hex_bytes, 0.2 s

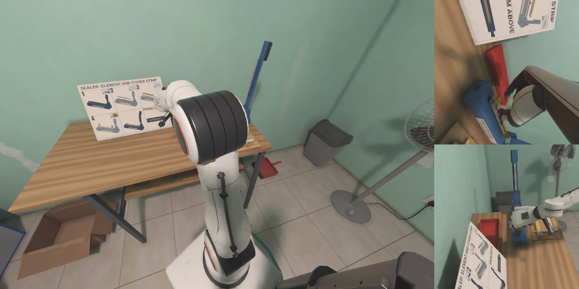R -109 458 735, 63 71 32, -42 -3 91, 22, tips 21 36 177, 22 97 178, 9 62 106, -14 57 94, -30 55 84. Base. Camera 566, 0 68 73, 100 0 0

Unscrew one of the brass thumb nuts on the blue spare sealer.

7EC8047FD88080A875D6D800800800800800800800800800800800800800800800800800800
